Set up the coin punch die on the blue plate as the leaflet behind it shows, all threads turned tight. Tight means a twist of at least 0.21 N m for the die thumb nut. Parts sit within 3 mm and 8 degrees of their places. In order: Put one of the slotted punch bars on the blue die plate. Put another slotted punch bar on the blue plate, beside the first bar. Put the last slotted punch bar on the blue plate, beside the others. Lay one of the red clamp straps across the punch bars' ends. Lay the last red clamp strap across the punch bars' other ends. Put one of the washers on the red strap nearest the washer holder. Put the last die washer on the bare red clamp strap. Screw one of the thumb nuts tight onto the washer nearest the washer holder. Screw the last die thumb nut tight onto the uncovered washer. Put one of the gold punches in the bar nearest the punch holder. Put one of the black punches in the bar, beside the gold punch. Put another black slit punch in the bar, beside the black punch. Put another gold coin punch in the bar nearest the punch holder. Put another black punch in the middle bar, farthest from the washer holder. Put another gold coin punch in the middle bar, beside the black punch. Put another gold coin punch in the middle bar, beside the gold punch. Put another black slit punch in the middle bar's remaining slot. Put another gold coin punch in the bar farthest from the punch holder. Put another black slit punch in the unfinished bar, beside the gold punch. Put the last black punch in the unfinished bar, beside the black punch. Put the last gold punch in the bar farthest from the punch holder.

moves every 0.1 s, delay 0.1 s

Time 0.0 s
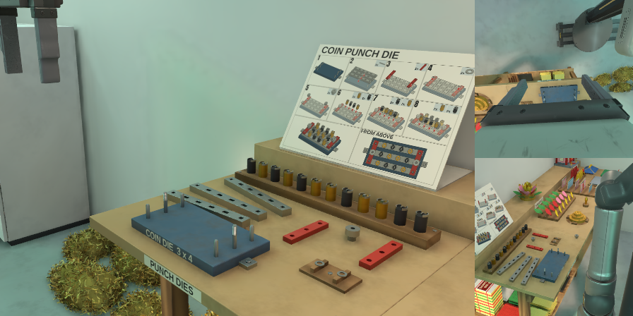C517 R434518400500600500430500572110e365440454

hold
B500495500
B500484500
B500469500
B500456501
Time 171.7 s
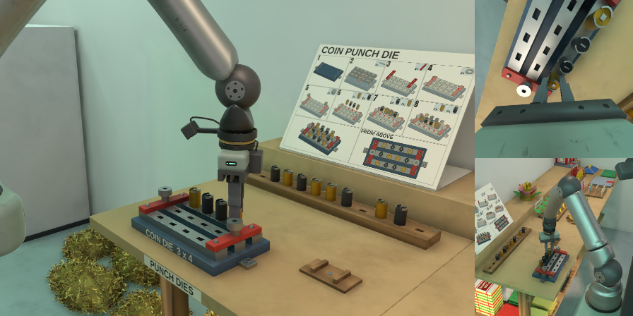C517 R500586447500600500516500599022e438462451

hold
hold
hold
R500488500
R501477500
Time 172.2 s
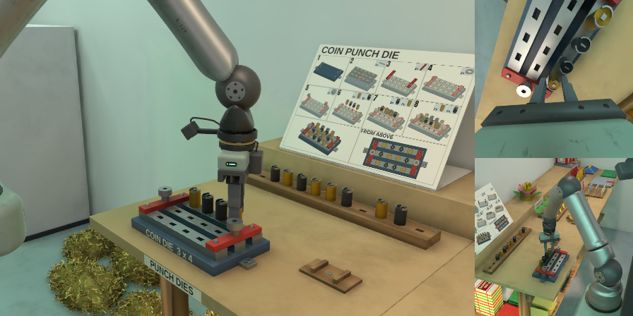C517 R500586447500600500516500599030e438462451

R502471500
R507473501499500499500
R521481503499500497500
R537491505499500495500
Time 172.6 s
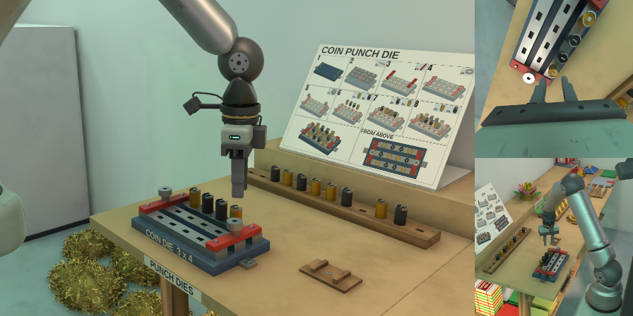C517 R502574447501600500515500599030e432457451

R548499506499500494500
R551501507499500493500
R552503508499500493500
R553504508499499493500
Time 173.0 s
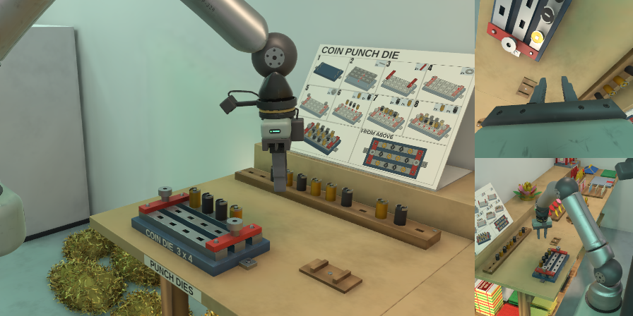C517 R523573451510599498515500599030e440464453

R553506508499499492500
R553507507499500492500
R553507507499500492500
R553507508499500492500
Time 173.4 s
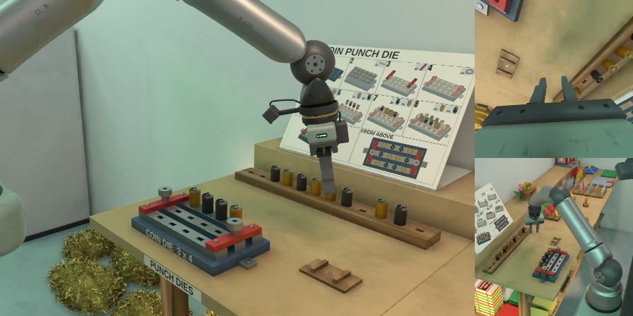C517 R546576454521598497515500599030e451477456

R552508508499500492500
R552509507499500492500
R549510506499500493500
R543510506499500493500
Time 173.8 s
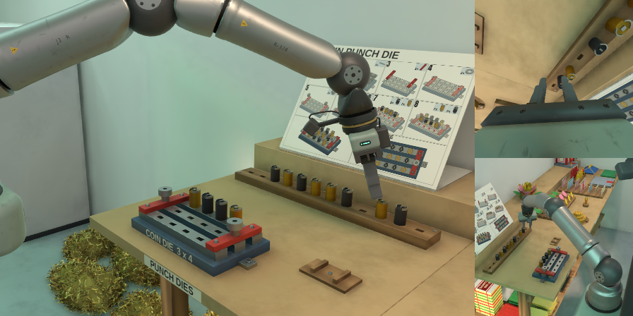C517 R569579458531595495515500599030e462495456

R532509505499500495500
R521507503500500497500
R510504501500500498500
R503502500
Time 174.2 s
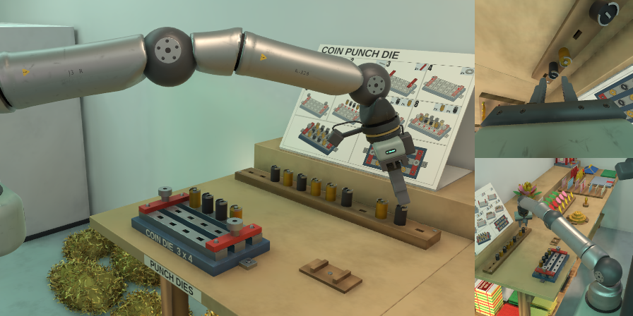C517 R580583460536593495515500599030e470516454

hold
hold
R500506500
R500512500
